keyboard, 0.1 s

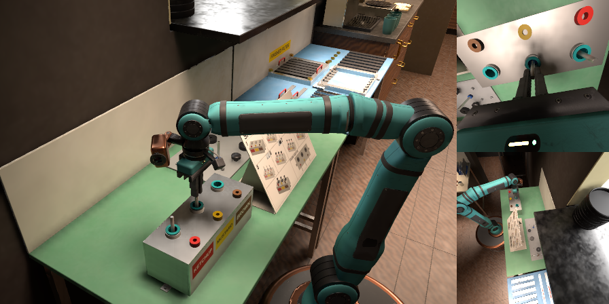R -71 672 835, 0 100 0, -49 0 -87, 9. Base. Camera 1666, 2 54 84, 100 -3 0

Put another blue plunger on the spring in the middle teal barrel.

> f3 w1 z17
